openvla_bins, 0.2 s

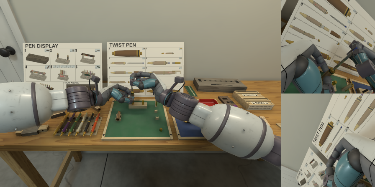R -46 -68 592, -98 -17 8, 16 -49 86, 0, tips 24 48 133, 28 67 135, 9 55 79. L -32 20 652, 91 30 28, 12 44 -89, 3, tips 24 -41 133, 27 -71 135, 9 -56 79. Base. Head 0 32. Camera 420, 0 -84 -53

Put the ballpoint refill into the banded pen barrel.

128 130 130 127 128 128 0 128 128 128 128 128 128 128 128 128 128 128 128 128 128 128 0 128 128 128 128 128 128 128 128 128 128 128 128 128 128
